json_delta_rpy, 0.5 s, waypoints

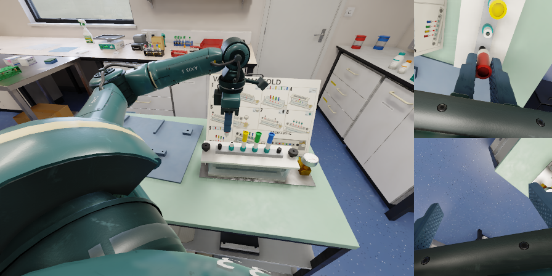R 397 -127 442, 0 0 -100, 0 100 0, 110. L 429 339 196, 0 1 -100, -75 -66 0, 18. Base. Head 47 40. Camera 87 62 511, 52 56 -64, 74 -68 0

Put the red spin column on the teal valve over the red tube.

{"right": {"position": {"x": -0.4, "y": 0.3, "z": 0.3}}, "left": {"position": {"x": 11.1, "y": -17.1, "z": 0.3}, "rotation": {"roll": -0.2, "pitch": -0.1, "yaw": 0.5}, "grip": 0.00}, "base": {"forward": -0.1, "left": 0.0, "turn_left": 0.0}, "head": {"pan": -0.1, "tilt": 0.0}}
